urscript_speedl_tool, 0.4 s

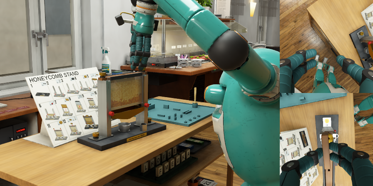R 0 137 1567, 1 100 1, 74 0 -67, 7, tips 0 -12 145, 12 11 147, -12 12 146. L -13 115 1057, -20 97 16, -25 -20 95, 38, tips 0 28 145, 12 -27 146, -12 -27 147. Base. Camera 480, 0 19 98, 100 0 0

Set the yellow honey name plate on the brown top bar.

speedl(in_tool([-0.228, 0.010, 0.003, 0.01, 0.00, 0.05]), a=5) # right
rq_move(255) # right
set_thumb([0.000, 0.000, 0.000]) # right
set_index([0.000, 0.000, 0.000]) # right
set_middle([0.000, 0.000, 0.000]) # right
speedl(in_tool([0.000, 0.000, 0.000, 0.00, 0.00, 0.00]), a=5) # left
rq_move(179) # left
set_thumb([0.000, 0.000, 0.000]) # left
set_index([0.000, 0.000, 0.000]) # left
set_middle([0.000, 0.000, 0.000]) # left
set_base([0.000, 0.000, 0.000])
